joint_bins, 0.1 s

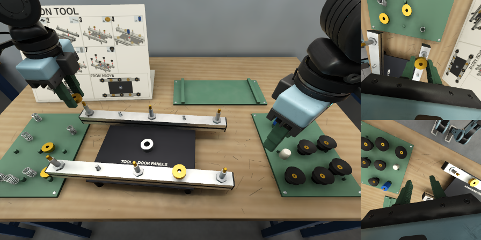R joints 126 48 -77 128 -74 102 -134, 381 -188 1017, 0 0 -100, -59 81 0, 43. L joints 126 49 -85 101 97 -100 140, 513 263 998, 0 0 -100, 100 -4 0, 28. Torso joints 384. Base. Head 0 50. Camera 200 0 1282, 65 0 -76, 0 -100 0

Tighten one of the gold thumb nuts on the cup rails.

128 116 129 127 128 126 126 100 126 117 128 125 128 130 142 0 128 128 128 128 128 128
